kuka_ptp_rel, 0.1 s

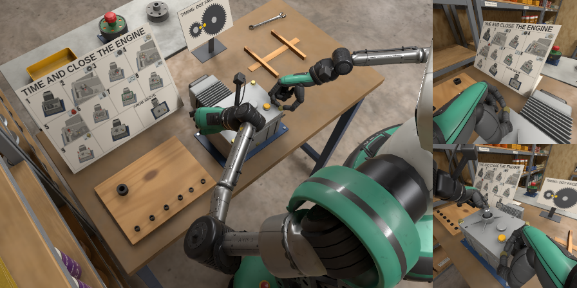R joints 29 61 -57 114 71 -32 31, 392 -96 1004, -20 54 -82, 94 34 -1, 2, tips 19 34 106, 18 58 108, 7 44 71, -10 40 63, -21 40 56. L joints 33 30 -61 103 -5 -84 128, 518 90 1002, 47 -32 -82, -56 -83 0, 2, tips 17 -34 106, 19 -58 108, 6 -43 70, -10 -40 62, -22 -40 56. Torso joints 440. Base. Camera 5 471 1926, 39 -32 -87, -63 -78 0

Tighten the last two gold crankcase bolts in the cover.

R: PTP_REL {A1 -3.61, A2 -0.26, A3 2.41, A4 2.67, A5 -12.11, A6 -1.41, A7 13.29}
R: GRIP(0.0)
L: PTP_REL {A1 0.15, A2 3.17, A3 0.09, A4 1.11, A5 2.94, A6 6.29, A7 -4.26}
L: GRIP(0.0)
L: SET_index({index_x 0.2, index_y 1.2, index_z -1.7})
L: SET_ring({ring_x 0.0, ring_y -0.9, ring_z -0.8})
